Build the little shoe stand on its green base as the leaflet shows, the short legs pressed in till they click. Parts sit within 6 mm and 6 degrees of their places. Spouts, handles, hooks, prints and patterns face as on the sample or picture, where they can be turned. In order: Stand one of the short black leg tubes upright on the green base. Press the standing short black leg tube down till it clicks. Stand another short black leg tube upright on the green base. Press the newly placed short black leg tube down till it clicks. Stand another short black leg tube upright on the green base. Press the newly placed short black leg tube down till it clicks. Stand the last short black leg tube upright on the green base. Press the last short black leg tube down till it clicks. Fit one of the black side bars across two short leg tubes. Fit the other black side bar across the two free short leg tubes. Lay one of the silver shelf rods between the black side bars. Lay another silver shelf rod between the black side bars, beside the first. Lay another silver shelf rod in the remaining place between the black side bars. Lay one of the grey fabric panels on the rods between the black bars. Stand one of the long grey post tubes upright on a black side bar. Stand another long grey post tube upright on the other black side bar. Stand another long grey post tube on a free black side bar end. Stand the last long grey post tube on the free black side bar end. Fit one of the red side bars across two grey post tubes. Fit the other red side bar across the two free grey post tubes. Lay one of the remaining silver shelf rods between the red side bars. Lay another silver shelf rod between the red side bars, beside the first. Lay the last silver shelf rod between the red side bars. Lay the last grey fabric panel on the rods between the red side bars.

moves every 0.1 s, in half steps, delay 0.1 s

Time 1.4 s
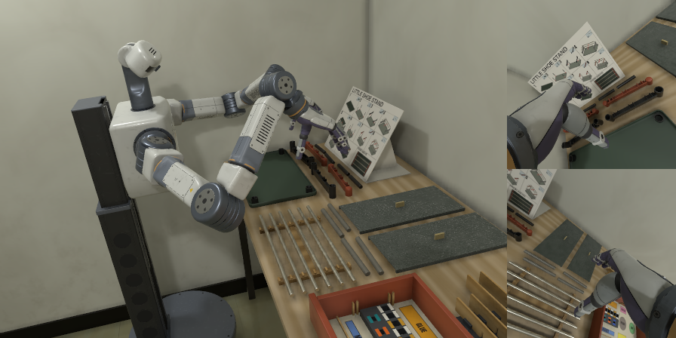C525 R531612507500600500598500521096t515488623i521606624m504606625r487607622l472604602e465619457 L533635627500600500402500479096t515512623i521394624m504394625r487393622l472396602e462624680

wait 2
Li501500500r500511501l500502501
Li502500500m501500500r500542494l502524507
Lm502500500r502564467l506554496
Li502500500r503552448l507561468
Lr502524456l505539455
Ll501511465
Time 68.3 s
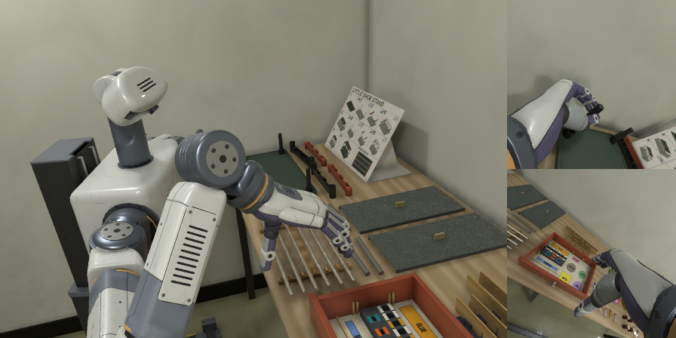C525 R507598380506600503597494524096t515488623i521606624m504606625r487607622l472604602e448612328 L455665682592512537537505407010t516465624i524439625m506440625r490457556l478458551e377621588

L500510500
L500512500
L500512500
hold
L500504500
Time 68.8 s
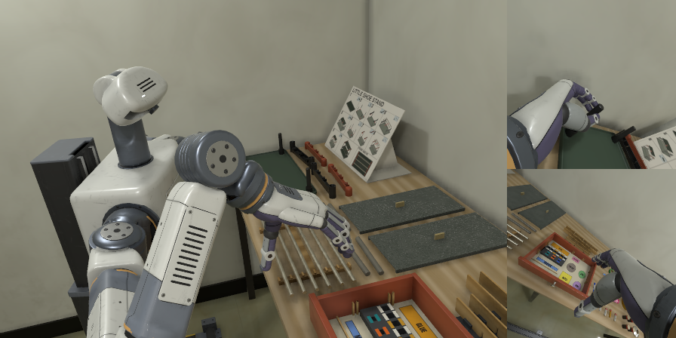C525 R507598380506600503597494524096t515488623i521606624m504606625r487607622l472604602e448612328 L455668682592512537537504407010t516465624i524439625m506440625r490457556l478458551e378623588

Lt500484495
hold
hold
L500506500
L500514500
L500518500
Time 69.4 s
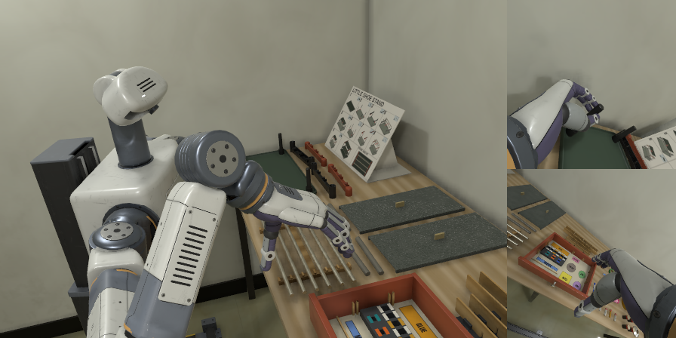C525 R507598380506600503597494524096t515488623i521606624m504606625r487607622l472604602e448612328 L455668682592512537537505407010t515465624i524439625m506440625r490457556l478458551e378623588

L500518500
hold
hold
hold
Lt500487496i499507498m500506498
Lt500496499i500502499m500502499
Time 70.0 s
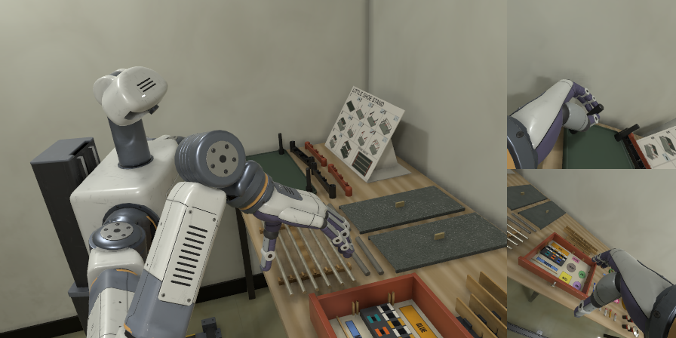C525 R507598380506600503597494524096t515488623i521606624m504606625r487607622l472604602e448612328 L455671682592512537537505407010t515465624i524439625m506440625r490457556l478458551e378625588

L499498502t500501500i500499500m500499500
L498494499t500503500i500497500m500497500
L494486498t500505500i500495500m500495500
L487476494t500512499i500489500m500488500r500502504l500502503
L479464492497502503500t500510500i500492500m500491500r500501503l500501503
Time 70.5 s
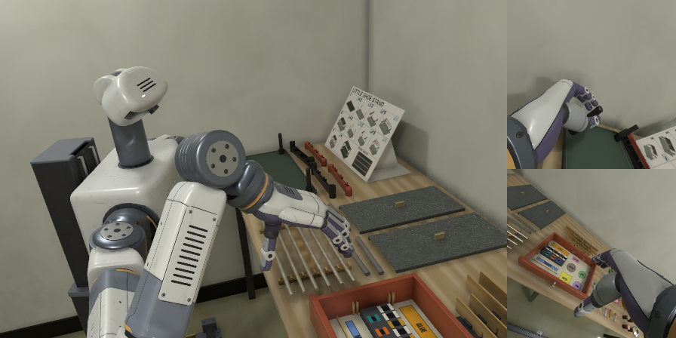C525 R507598380506600503597494524096t515488623i521606624m504606625r487607622l472604602e448612328 L454669682592512538537505407023t515472625i524433626m506434625r490458556l478458551e377623588

L474456491492504508500t500506500r500502507l501502506
L474444491483506516500r500501504l501501503
L478434490477510523500
L488432490473512530500r500500502l500500502
L495436495472514534500r500500502
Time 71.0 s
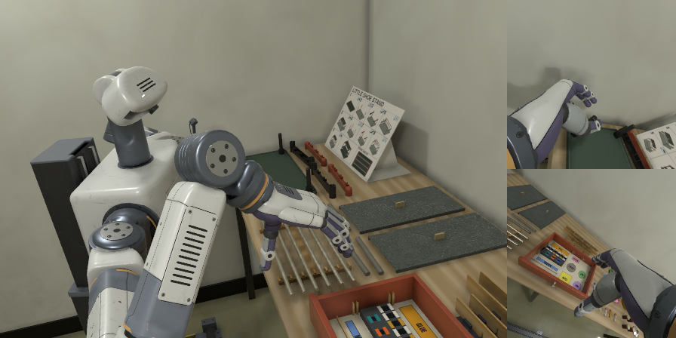C525 R507598380506600503597494524096t515488623i521606624m504606625r487607622l472604602e448612328 L449656679591531529532496405034t515478625i524429626m506429625r490460562l479460556e372602584

L503450497476512533500r500500502
L506462502482510526500r500500502l500500502
L508472502485508523500r500500502
L507476504486506521500
L507476504487506523500l501501501
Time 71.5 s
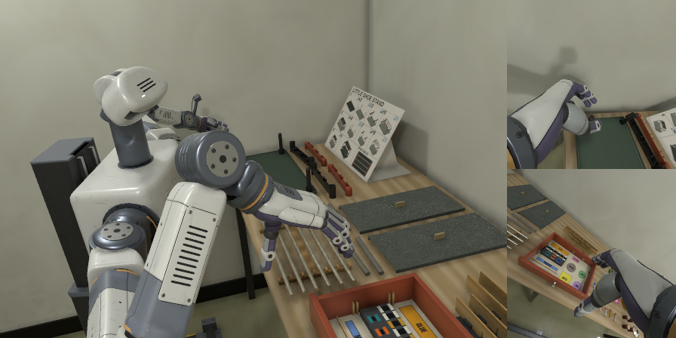C525 R507598380506600503597494524096t515488623i521606624m504606625r487607622l472604602e448612328 L449648679583553516526487404034t515478625i524429626m506429625r490460566l478460559e375589583

L511476505487508525500
L512476510486508529500
L516480511487506534500
L517484513487506538500
L517488513487504538500
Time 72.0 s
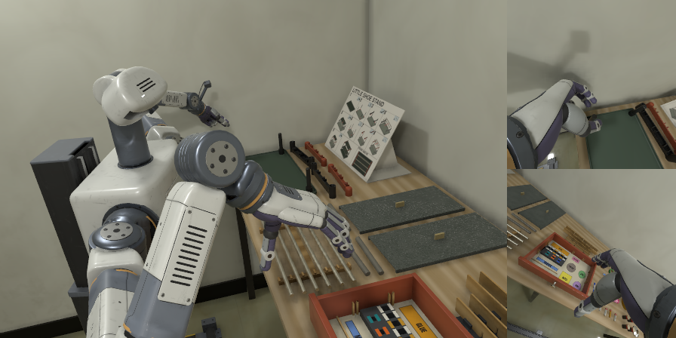C525 R507598380506600503597494524096t515488623i521606624m504606625r487607622l472604602e448612328 L452643680566575503525482405034t515478625i524429626m506429625r490460566l479461560e387578587

L515494514490502537500
L515500514492500535500
L512506516494500536500
L512512518496496536500
L511522520497492541500
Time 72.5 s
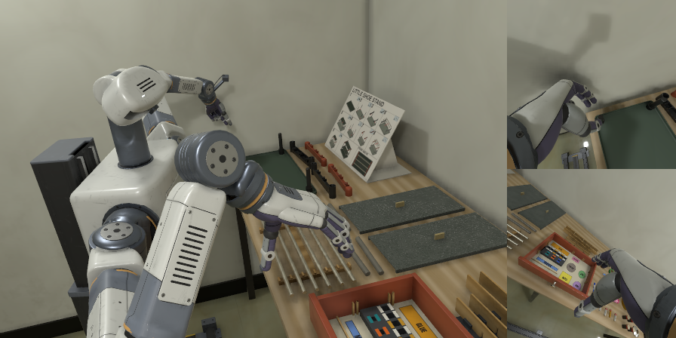C525 R507598380506600503597494524096t515488623i521606624m504606625r487607622l472604602e448612328 L454644684539592497531483406034t515478625i524429626m506428625r490460566l479461560e403572593

L511534520498488543500
L509548519500486544500
L506558516501484540500
L503558513503484534500
L501554511503486526500m500497501e562528517
